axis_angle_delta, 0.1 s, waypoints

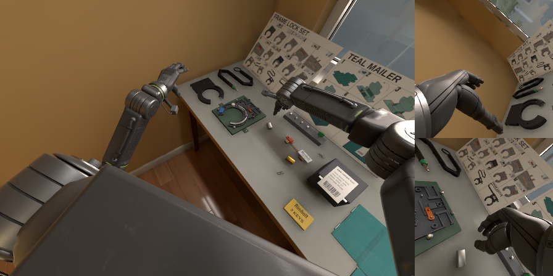R 669 -68 858, -3 1 -100, 98 -18 -3, 17, tips 13 25 105, 20 54 106, 6 54 105, -8 34 55, -18 33 49. L 520 310 998, 70 0 -71, -71 -1 -70, 81, tips 13 10 103, 18 -89 104, 3 -90 105, -11 -90 102, -24 -88 86. Base. Camera 117 26 1366, 49 22 -84, 40 -92 0

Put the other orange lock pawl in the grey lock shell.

right position: 0.0 0.1 0.0; rotation: -0.52 -0.85 0.07 0.5; gripper: 1.8; thumb: 0.0 0.0 0.0; index: 0.0 0.1 -0.1; middle: 0.0 0.0 0.0; ring: 0.0 0.0 -0.1; little: 0.0 0.0 -0.2
left position: 0.0 0.1 0.0; rotation: -0.99 0.14 0.10 0.1; thumb: 0.0 0.0 0.0
base: 0.4 -6.2 4.1
